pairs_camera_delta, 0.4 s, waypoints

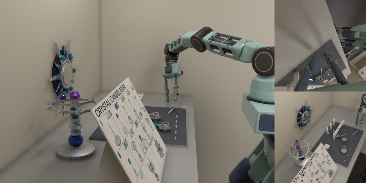R 183 31 1650, -4 95 -31, 86 -13 -49, 35. Base. Camera 1268, 2 -97 -23

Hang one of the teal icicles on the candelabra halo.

position x=+28 y=+7 z=-15 rotation rx=-15.5 ry=-2.4 rz=+22.7 | base forward=+0 left=+0 turn_left=+0.0
